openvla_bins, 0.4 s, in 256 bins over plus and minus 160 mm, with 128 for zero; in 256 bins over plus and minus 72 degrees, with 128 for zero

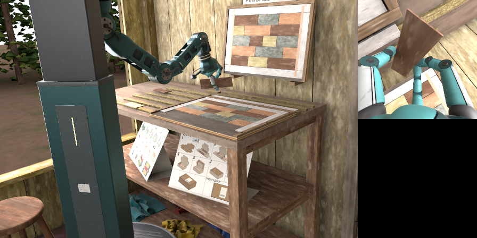R 185 -207 1824, 37 43 82, -5 -88 48, 34, tips 0 -60 155, 7 4 145, -7 4 145. Base. Camera 452, -8 -95 -29

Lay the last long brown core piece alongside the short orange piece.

171 122 73 168 170 165 33 128 128 128 128 128 128 128 128 128 128 128 128
